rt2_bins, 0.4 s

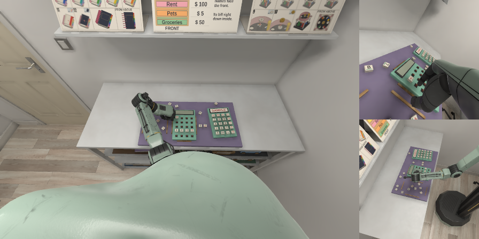R 569 256 937, 4 -8 -100, 38 -92 9, 20, tips 20 29 148, 20 84 150, 8 52 89, -14 48 79. Base. Camera 95 22 1754, 50 16 -85, 31 -95 0

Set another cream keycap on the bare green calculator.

0 88 186 125 128 128 147 210 128 128 128 128 128 128 128 128 128 128 128 128 128 128 128
